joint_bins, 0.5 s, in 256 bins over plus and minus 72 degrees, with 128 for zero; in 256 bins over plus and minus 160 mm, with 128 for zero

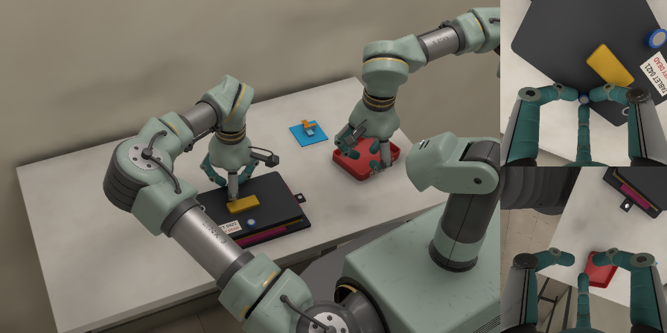R joints 120 39 -98 126 -98 104 -119, 366 -152 122, 0 0 -100, 99 -16 0, 30, tips 0 -23 133, 20 11 132, -20 11 132. L joints 109 22 -109 94 -101 93 -166, 509 81 39, 0 0 -100, -90 43 0, 20, tips 0 18 132, 16 -9 133, -16 -9 133. Torso joints 247. Base. Camera -311 568 1081, 58 -38 -72, -53 -85 1

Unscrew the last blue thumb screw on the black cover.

128 128 128 128 128 128 128 54 128 128 128 128 128 128 128 128 128 128 128 128 128 128 128 126 20 128 124 128 125 130 128 132 130 128 128 128 128 128
